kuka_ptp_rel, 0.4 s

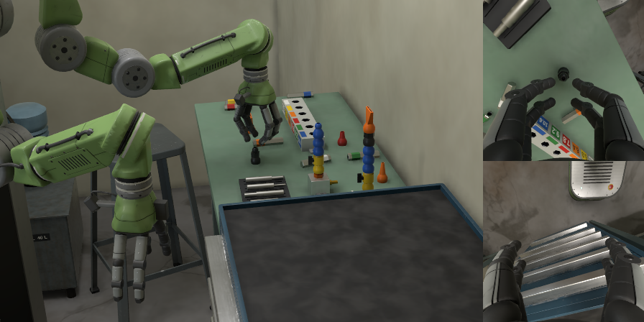R joints 17 -36 68 82 117 151 10, 383 -292 113, 0 0 -100, 0 100 0, 126, tips 18 -74 147, 18 74 147, -18 74 147, -18 -74 147. L joints 33 -11 58 57 47 -130 -7, 435 429 67, 0 0 -100, -94 35 0, 25, tips 18 21 147, 18 -21 147, -18 -21 146, -18 21 147. Torso joints 807. Base. Camera 834 -1397 835, -22 89 -41, 98 22 -5

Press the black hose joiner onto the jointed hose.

R: PTP_REL {A1 -0.01, A2 -0.09, A3 0.04, A4 0.07, A5 -0.02, A6 0.02, A7 -0.01}
L: PTP_REL {A1 0.07, A2 0.03, A3 -0.14, A4 0.02, A5 -0.10, A6 0.17, A7 -0.17}
L: GRIP(21.1)
L: SET_thumb({thumb_x 0.0, thumb_y -3.5, thumb_z -0.5})
L: SET_index({index_x 0.0, index_y 4.5, index_z 0.4})
L: SET_middle({middle_x 0.0, middle_y 2.2, middle_z 0.0})
L: SET_ring({ring_x 0.0, ring_y -3.1, ring_z 0.0})
